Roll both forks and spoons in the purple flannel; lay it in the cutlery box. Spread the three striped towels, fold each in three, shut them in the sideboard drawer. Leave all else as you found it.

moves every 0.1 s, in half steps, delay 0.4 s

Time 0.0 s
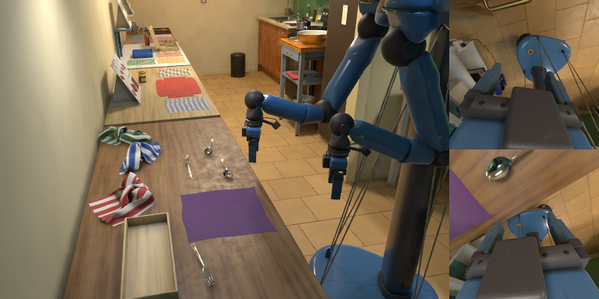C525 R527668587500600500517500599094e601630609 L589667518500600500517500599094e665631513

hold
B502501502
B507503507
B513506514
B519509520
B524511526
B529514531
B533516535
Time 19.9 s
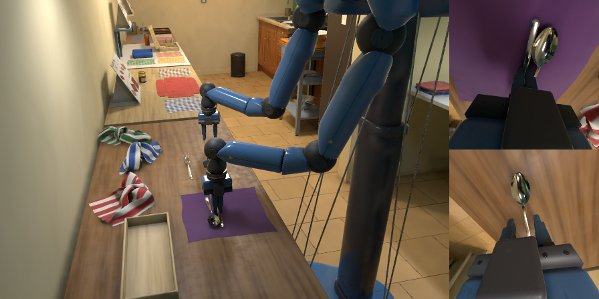C525 R481676651500600500400500507040e548623608 L491686518500600500402500481007e568623495

R500520500500502500500 L502498501
R500524500
R500522500499502502500 L503500500
R498522499
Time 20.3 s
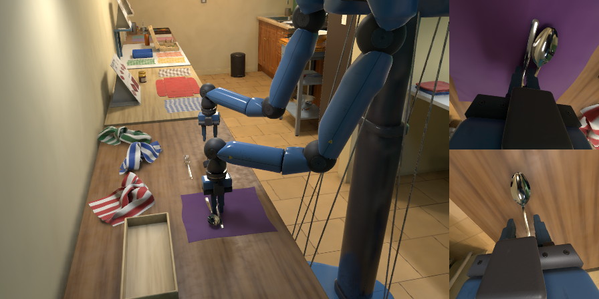C525 R481678651500600500400500507040e548623608 L491686518500600500402500481018e567623495

R500522500502502501500
R500516500
R500510500
R500504500
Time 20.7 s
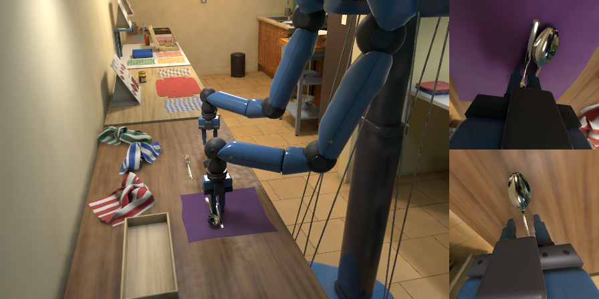C525 R481683651500600499400500508040e548623608 L491686519500600500402500481018e568624495

hold
hold
R500500500500500500496 L500498500
L500496500
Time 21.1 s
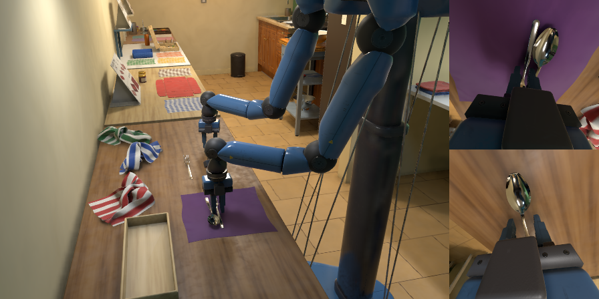C525 R481686651500600500400500509040e548623608 L491686518500600500402500481018e568624495

L500490500
R500500500500500500496 L501488498
R500500500500500500496 L503486500
R501498498500500500496 L501484498
R501498498500500500496 L500484500
R500500500500500500496 L500486500
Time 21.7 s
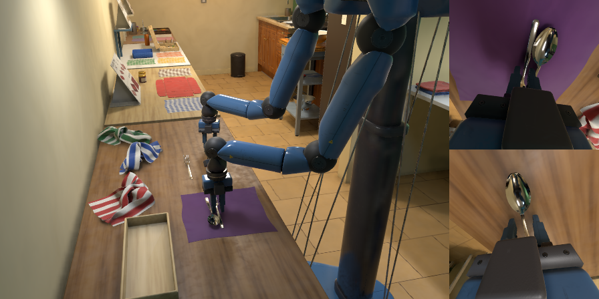C525 R481686651500600500400500509036e548623608 L491685519500600500402500481018e568624495

R500500500500500500496 L500484500
R500500500500500500496 L501484498
R500500500500500500496 L501486498
R500498500500500500496 L500488500
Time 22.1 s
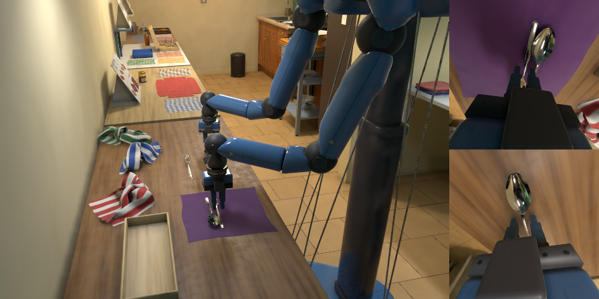C525 R481686651500600500400500509028e548623608 L492682518500600500402500481018e568624495

R500498500500500500496 L500490500
R500500500500500500496 L500494500
R500500500500500500496
R502498501500500500496
